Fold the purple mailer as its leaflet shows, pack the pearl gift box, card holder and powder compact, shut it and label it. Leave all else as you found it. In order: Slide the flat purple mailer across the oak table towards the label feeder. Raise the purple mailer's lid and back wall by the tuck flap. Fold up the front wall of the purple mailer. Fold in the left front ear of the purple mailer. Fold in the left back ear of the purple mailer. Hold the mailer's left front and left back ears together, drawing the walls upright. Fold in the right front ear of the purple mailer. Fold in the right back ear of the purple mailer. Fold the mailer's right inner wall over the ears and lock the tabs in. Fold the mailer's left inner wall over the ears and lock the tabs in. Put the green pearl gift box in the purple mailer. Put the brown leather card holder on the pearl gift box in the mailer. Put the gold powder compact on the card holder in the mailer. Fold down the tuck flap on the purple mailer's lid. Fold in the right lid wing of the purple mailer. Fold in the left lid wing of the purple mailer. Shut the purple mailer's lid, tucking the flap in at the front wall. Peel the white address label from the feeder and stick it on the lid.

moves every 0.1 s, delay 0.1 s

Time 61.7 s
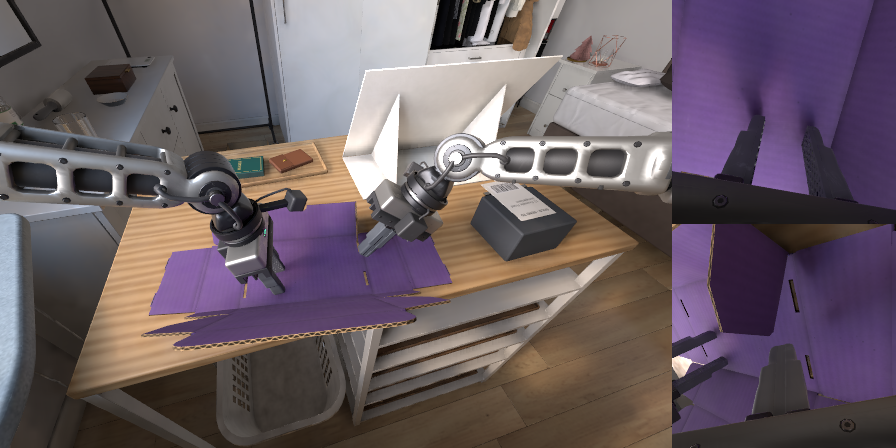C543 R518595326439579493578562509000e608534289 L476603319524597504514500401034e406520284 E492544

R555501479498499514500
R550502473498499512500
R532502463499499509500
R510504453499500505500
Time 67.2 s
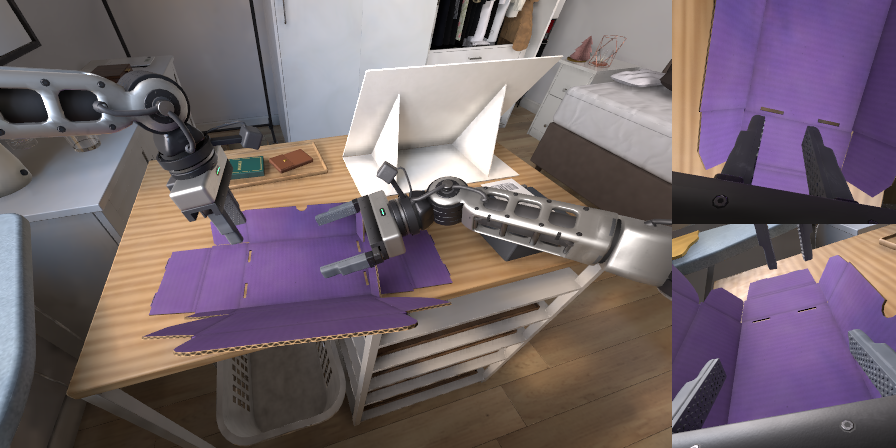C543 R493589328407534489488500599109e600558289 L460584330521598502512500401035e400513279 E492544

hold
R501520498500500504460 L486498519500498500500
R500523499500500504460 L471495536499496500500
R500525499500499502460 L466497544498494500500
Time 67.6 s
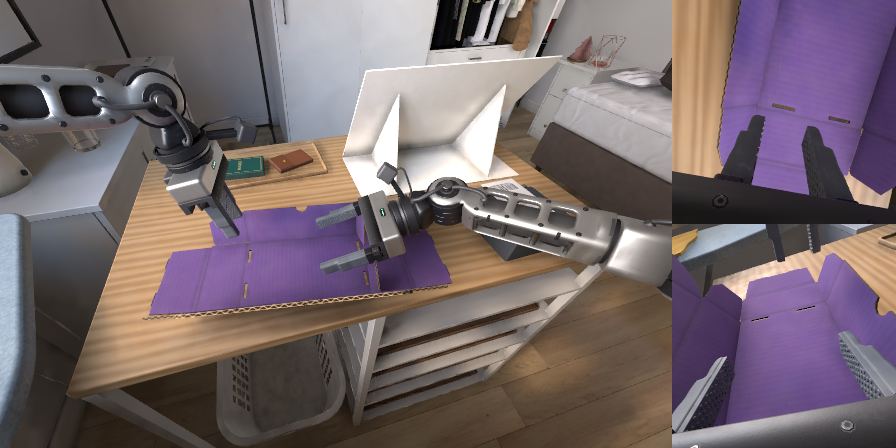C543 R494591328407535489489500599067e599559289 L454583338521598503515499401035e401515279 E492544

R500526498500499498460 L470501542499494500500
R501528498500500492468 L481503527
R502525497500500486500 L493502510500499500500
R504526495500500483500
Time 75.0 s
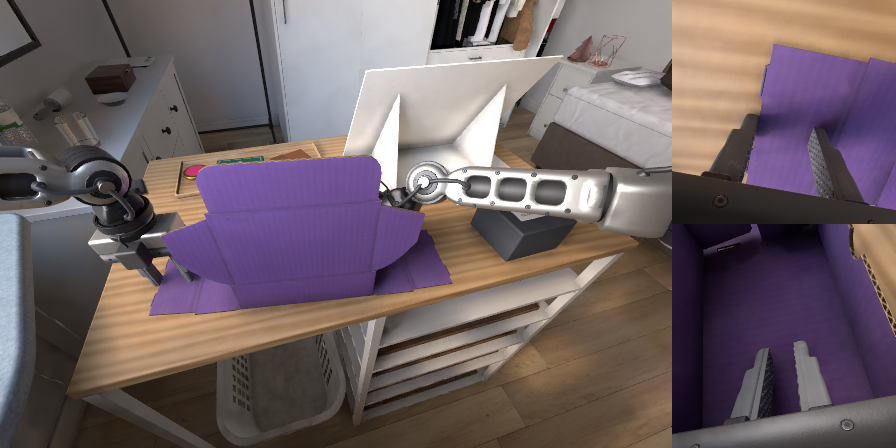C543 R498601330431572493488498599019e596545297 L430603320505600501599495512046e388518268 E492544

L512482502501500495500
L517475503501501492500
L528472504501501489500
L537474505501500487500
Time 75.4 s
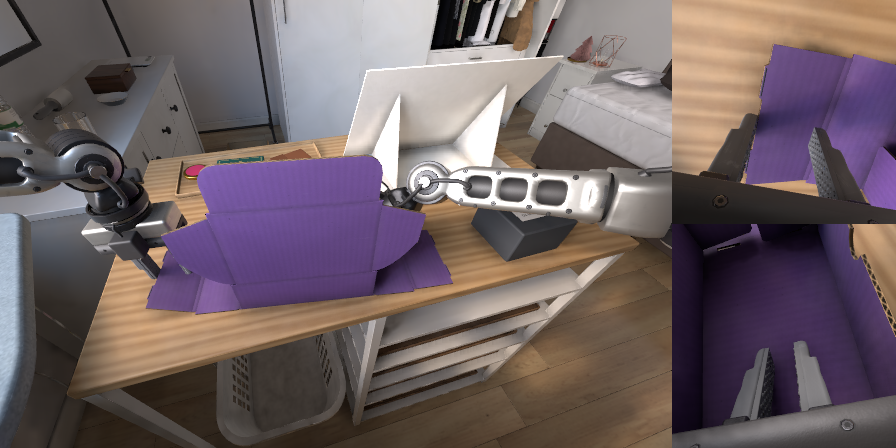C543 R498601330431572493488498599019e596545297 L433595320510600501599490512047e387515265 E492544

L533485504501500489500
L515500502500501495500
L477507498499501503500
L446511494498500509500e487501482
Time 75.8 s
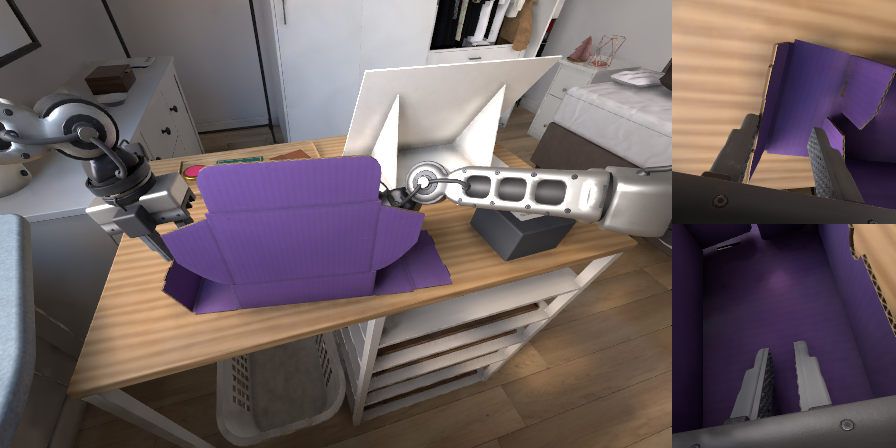C543 R498601330431572493488498599019e595545298 L441587321517598503598482512045e387514266 E492544

L438518493499500510500e486502480
L447526494499500507500e487510483
L468520497499500504500e491513490
L489508500
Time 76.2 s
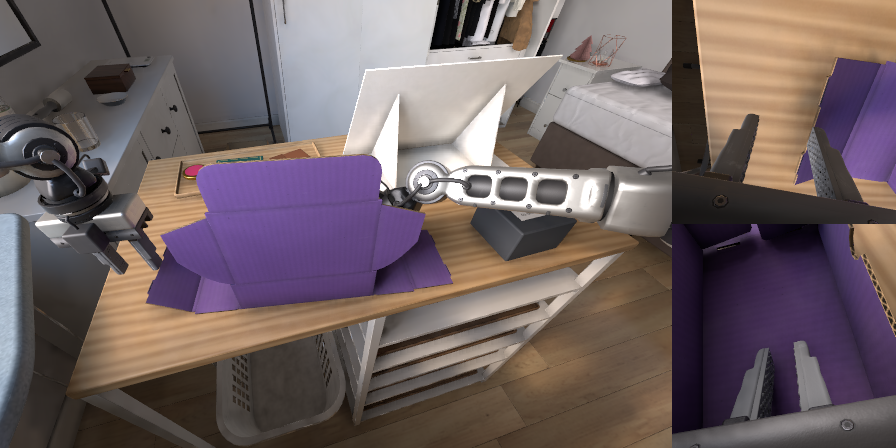C543 R498601330431572493488498599019e595544297 L418595318505600501599495512044e382516259 E492544

hold
hold
L500501501500500500460
L500501501500500500460
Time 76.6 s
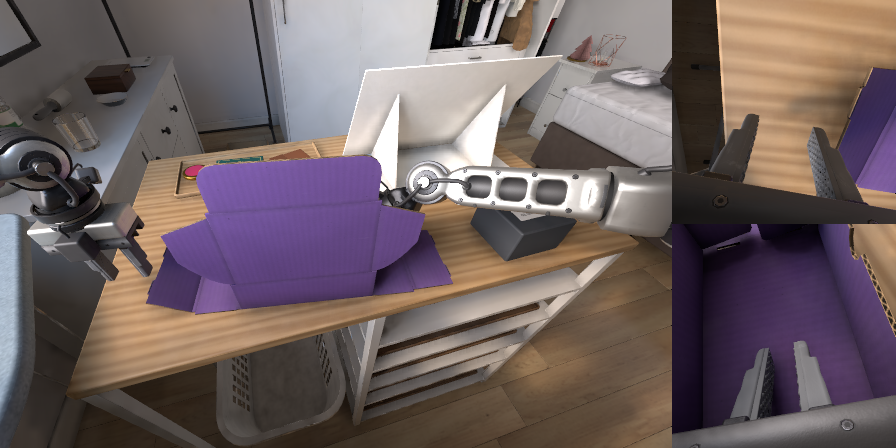C543 R498601330431572493488498599019e595545297 L415597318503600500599497512044e381518258 E492544

L500501501500500500473
hold
L502503502
L513514504499500502500
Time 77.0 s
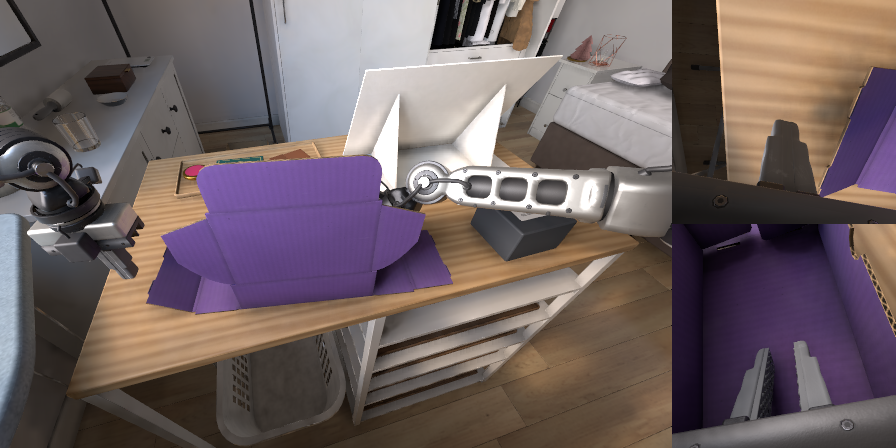C543 R498601330431572493488498599019e595545297 L415597318503600501599497512000e381518258 E492544

L523523505499501503500
L522518505
L515507503500500500500
L510497502501500493500
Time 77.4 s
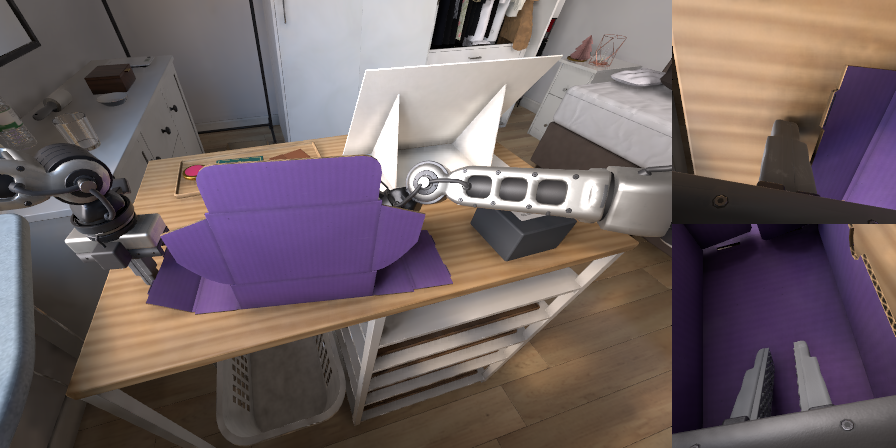C543 R498601330431572493488498599019e595544297 L423603319500600500599500511000e386519265 E492544

L510491502502500484500
L512490502502500476500
L515490503503500470500
L520493504504500468500
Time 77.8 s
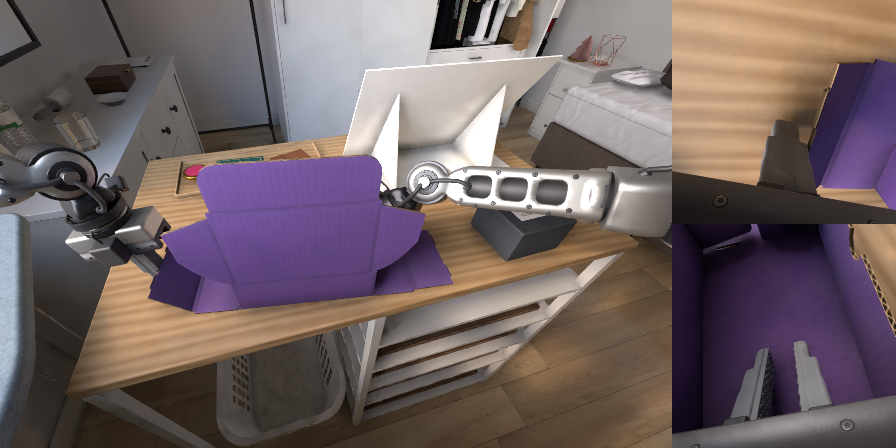C543 R498601330431572493488498599019e596545297 L427600319521598502597479511000e382522260 E492544

L523497504504500470500
L521507504502500479500
L515515503501500490500
L512506502
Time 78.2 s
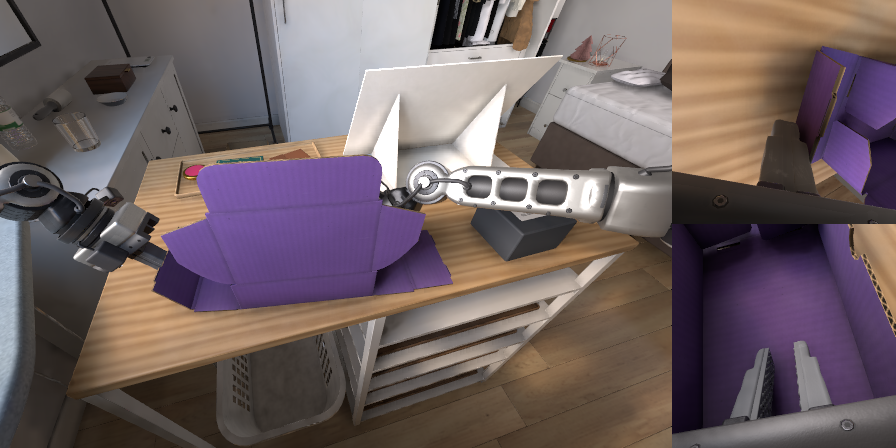C543 R498601330431572493488498599019e596545297 L437600321560580507579440509000e379532255 E492544

L509492502500500501500e501491504
L510481502499500504500
L515477503499500506500
L519477503499500508500
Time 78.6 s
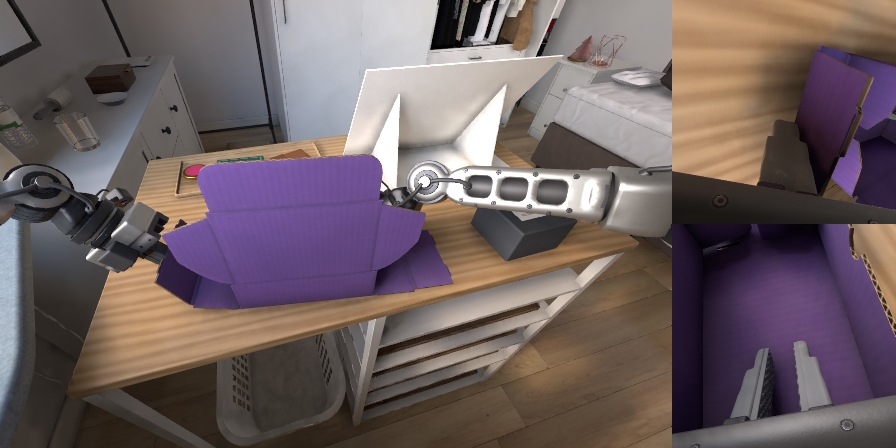C543 R498601330431572493488498599019e596544297 L440595321558582507581442509000e380527257 E492544

L521480504499500508500
L515490503499500506500
hold
hold
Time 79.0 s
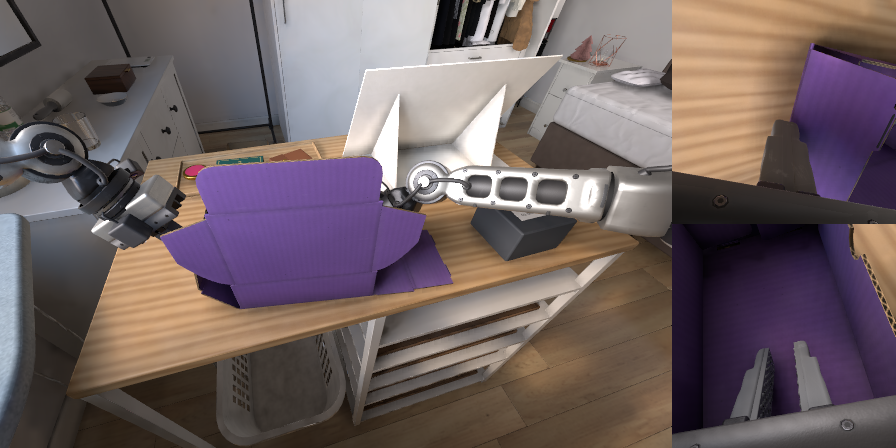C543 R498601330431572493488498599019e595544297 L447588322549587506586450510000e382522260 E492544

hold
L503506502500500495540
L507508502501500491540
L515505503501499491535
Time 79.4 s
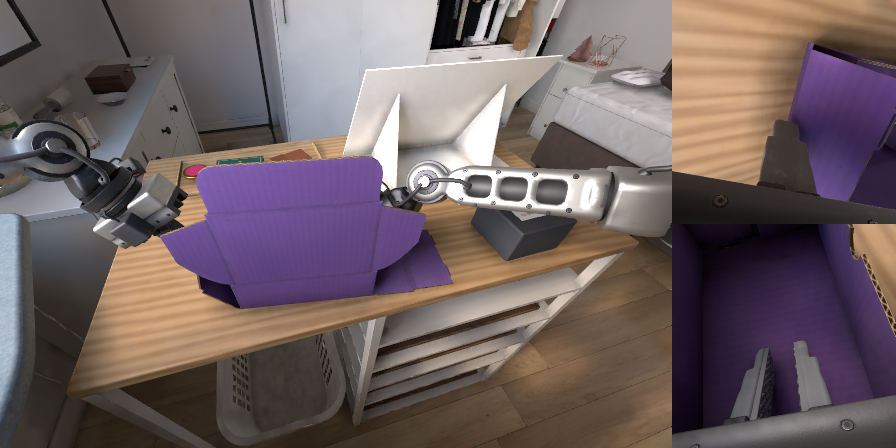C543 R498601330431572493488498599019e596545297 L447588322554584506583446509025e381525259 E492544

L523499503500500493500
L527495504500500498500
L528494504499500505500
L527498504497500518500
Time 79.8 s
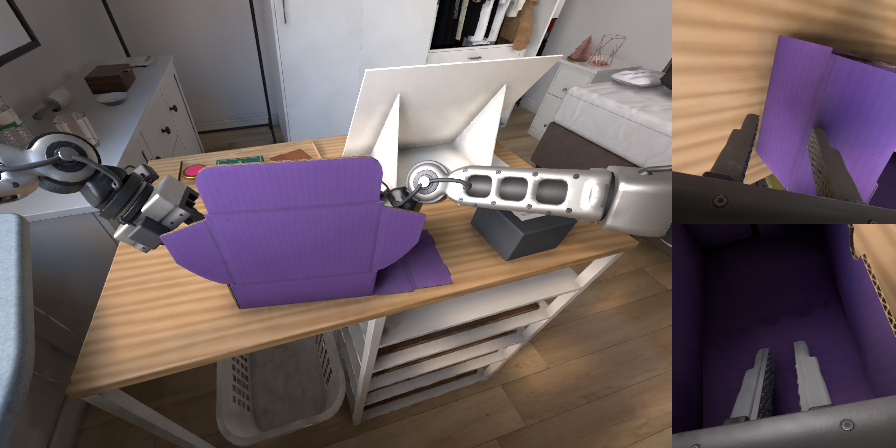C543 R498601330431572493488498599019e596544297 L457587323560580507580440509044e384524264 E492544

L524507503494501530500e546461544
L514519499486503538500
L504525494478504537500
L500523486472504524500
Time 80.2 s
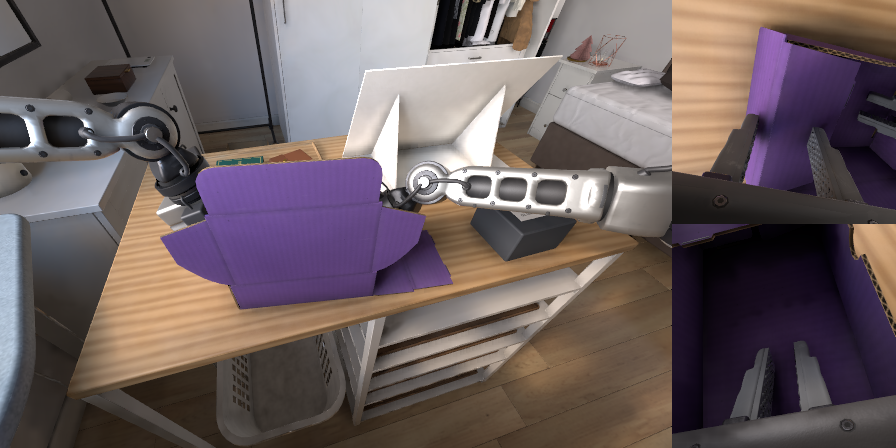C543 R498601330431572493488498599019e595545297 L465590323519598493598482512045e408512284 E492544

L497518480469502509500
L492514476468501500500
L489510477471500498500
L491506485482500498500
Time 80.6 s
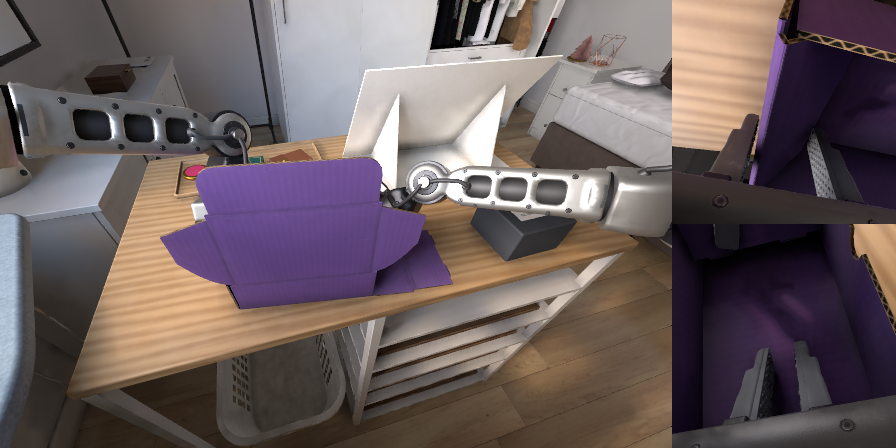C543 R498601330431572493488498599020e595544297 L463596314506587450599500511045e418523290 E492544

hold
L498501499
hold
L499501501499500501463
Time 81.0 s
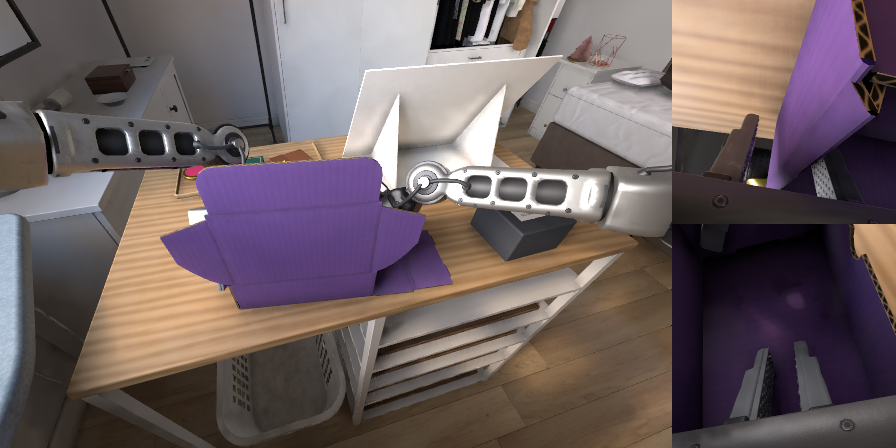C543 R498601330431572493488498599020e595545297 L462597312508581442599499512045e418525290 E492544

hold
L497502501
hold
hold
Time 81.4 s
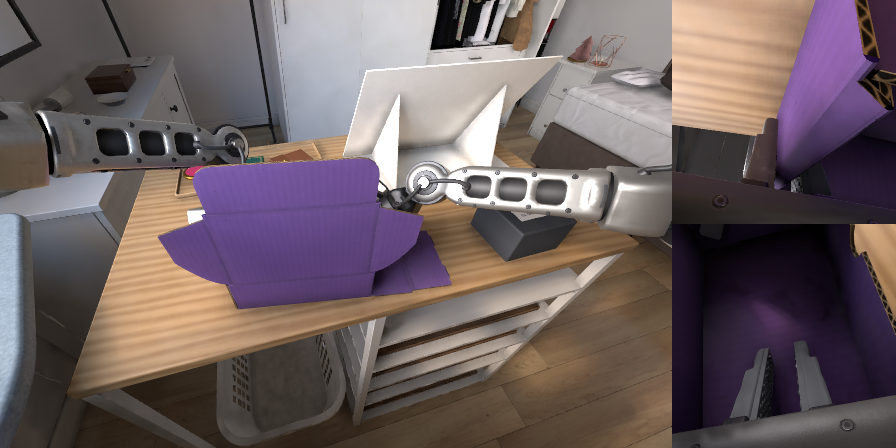C543 R498601330431572493488498599020e596544297 L461597312507581441599500511012e418525291 E492544

L502503502
L503506502
L503511502
L503518502
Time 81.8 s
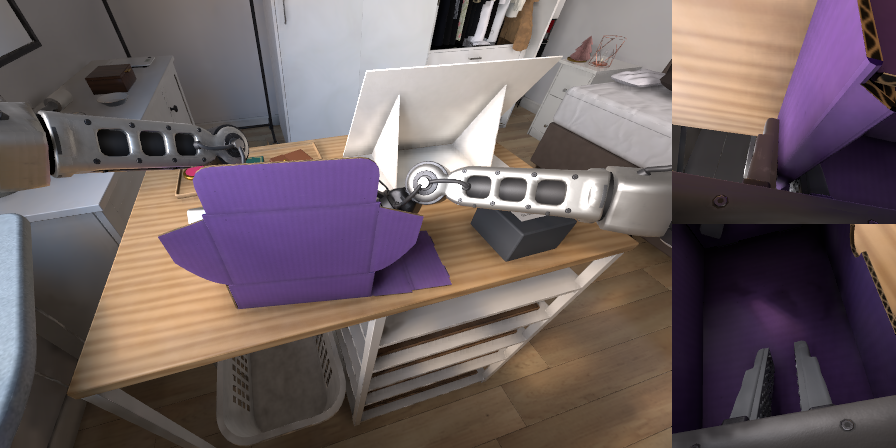C543 R498601330431572493488498599020e595545298 L461597312507580441599500511010e419526291 E492544

L503526502
L503529501
L504526501
hold
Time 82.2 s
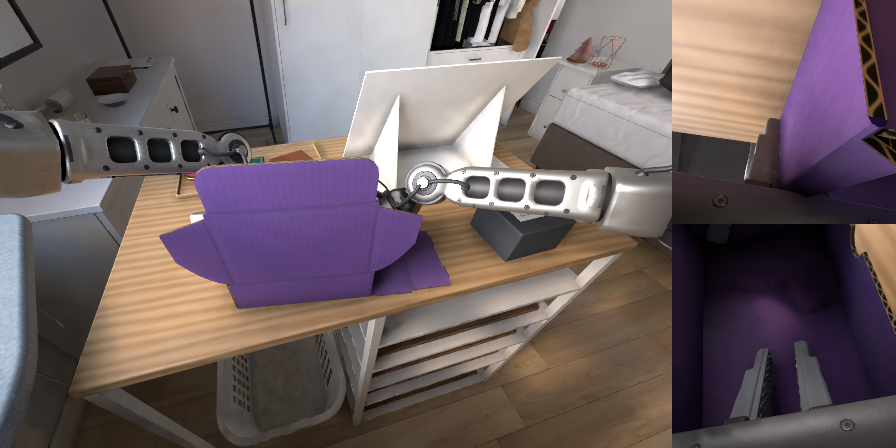C543 R498602330431572493488498599020e595545298 L461601313506582443599501511009e419527292 E492544

hold
hold
hold
L502511498495500499497
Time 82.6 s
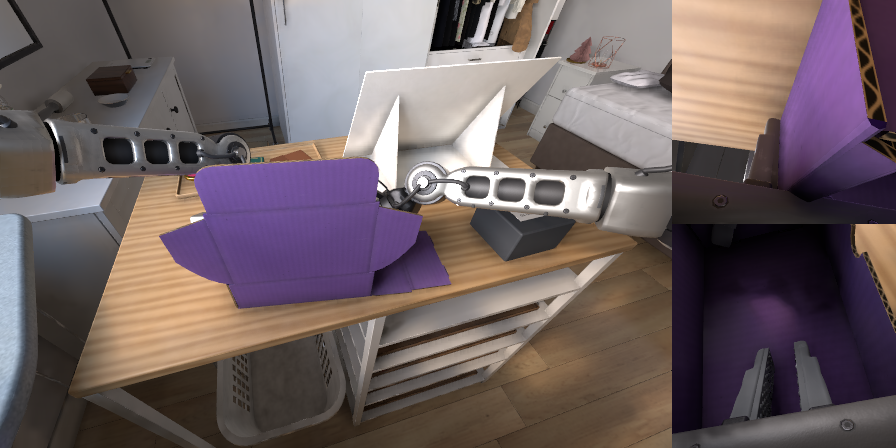C543 R498602330431572493488498599020e595545298 L461601313506583445599500511009e419527292 E492544

L501503499
L501498499
L501495499
L501495499
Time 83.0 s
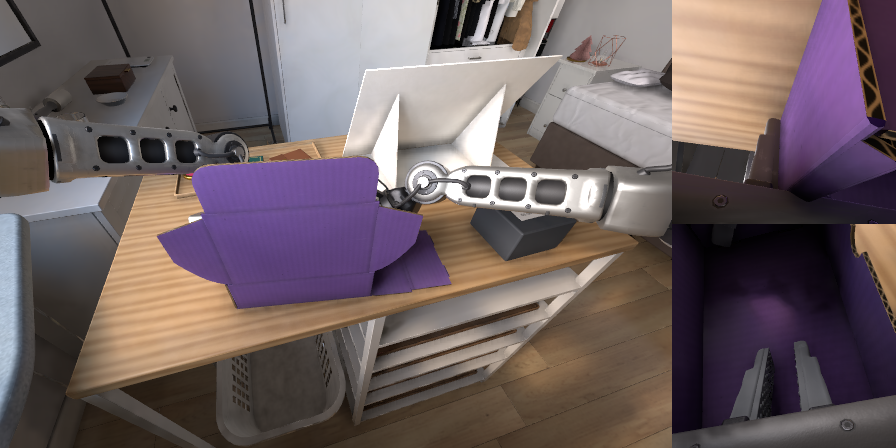C543 R498601329431572493488498599020e596544297 L461601312506583445599500511009e418526290 E492544

R501517496498500499500 L500497499
L500502499
L500508499
L501514499
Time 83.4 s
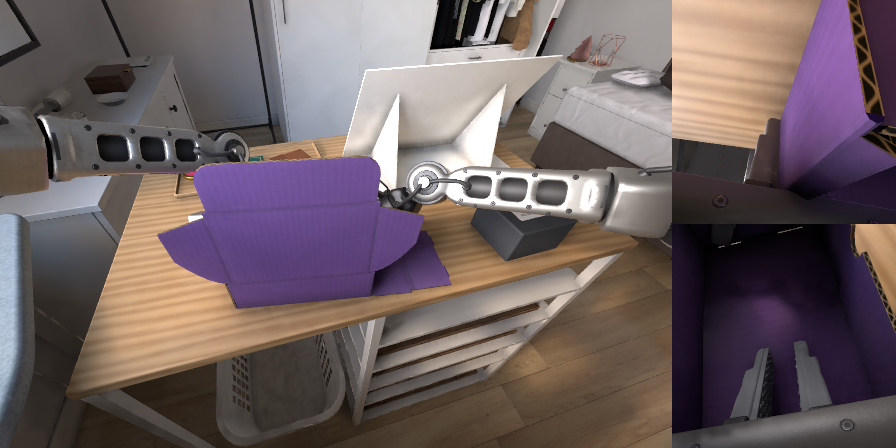C543 R498601329431572493488498599020e596545297 L461600312506583445599500510009e418526290 E492544

L500519499
L500520499
hold
hold
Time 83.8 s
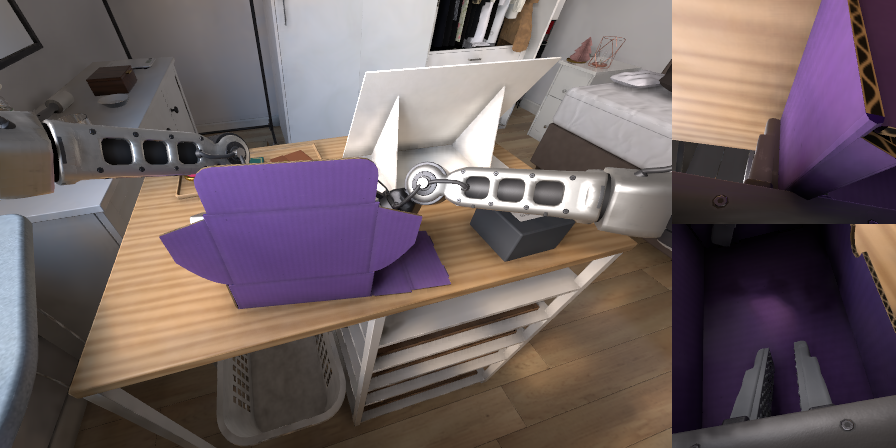C543 R498602330431572493488498599020e595545298 L461601313506583445599500510009e418527291 E492544

L500511499
L500502499
L500496499
L500491499
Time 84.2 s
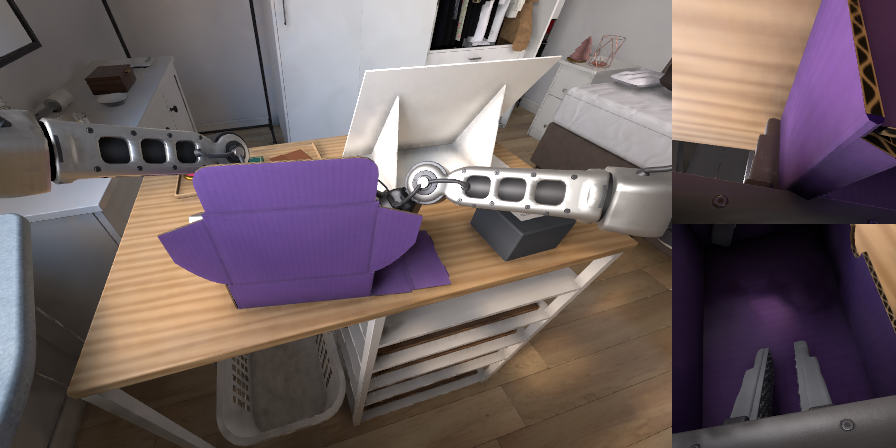C543 R498601330431572493488498599020e595545298 L461601313506583445599500511009e418526290 E492544

L500491499
L500494500496500499500
L499496500
hold
